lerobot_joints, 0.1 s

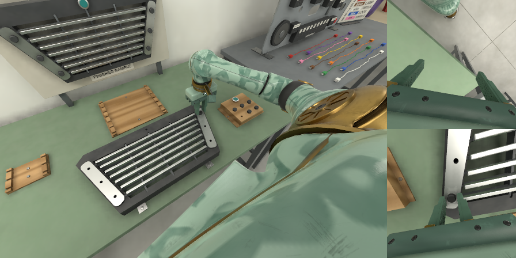R joints 31 57 -27 103 104 -122 79, 426 -393 65, 0 0 -100, 17 98 0, 24. L joints 69 82 -75 137 111 -102 106, 313 328 131, 1 0 -100, -33 94 0, 110. Torso joints 366. Base. Head -44 53. Camera 110 -51 545, 44 -42 -80, -69 -72 0
{"right_j1.pos": 31.3, "right_j2.pos": 57.0, "right_j3.pos": -27.3, "right_j4.pos": 103.4, "right_j5.pos": 103.8, "right_j6.pos": -122.3, "right_j7.pos": 78.6, "right_grip.pos": 21, "left_j1.pos": 69.0, "left_j2.pos": 81.8, "left_j3.pos": -74.9, "left_j4.pos": 136.8, "left_j5.pos": 110.8, "left_j6.pos": -102.2, "left_j7.pos": 106.0, "left_grip.pos": 100, "t1.pos": 366.0, "forward.pos": 0.0, "left.pos": 0.0, "turn_left.pos": 0.0, "pan.pos": -43.6, "tilt.pos": 52.7}

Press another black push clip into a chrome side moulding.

{"right_j1.pos": 30.8, "right_j2.pos": 60.8, "right_j3.pos": -26.0, "right_j4.pos": 105.0, "right_j5.pos": 107.0, "right_j6.pos": -122.1, "right_j7.pos": 78.2, "right_grip.pos": 21, "left_j1.pos": 69.0, "left_j2.pos": 81.8, "left_j3.pos": -74.9, "left_j4.pos": 136.9, "left_j5.pos": 110.8, "left_j6.pos": -102.3, "left_j7.pos": 106.2, "left_grip.pos": 100, "t1.pos": 366.1, "forward.pos": -0.1, "left.pos": 0.1, "turn_left.pos": 0.0, "pan.pos": -43.5, "tilt.pos": 52.7}
